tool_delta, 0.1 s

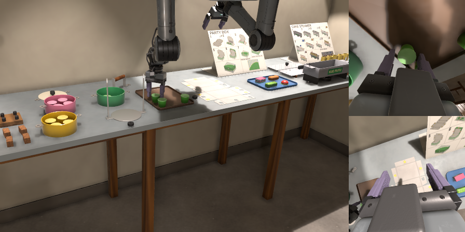R 227 331 2000, -23 83 51, 91 0 41, 94. L -69 628 1662, 0 100 0, 94 0 -34, 58. Base. Camera 1469, 2 41 91, 100 -4 0

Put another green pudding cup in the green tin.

R500500500 L500500500500500500482 B500500500
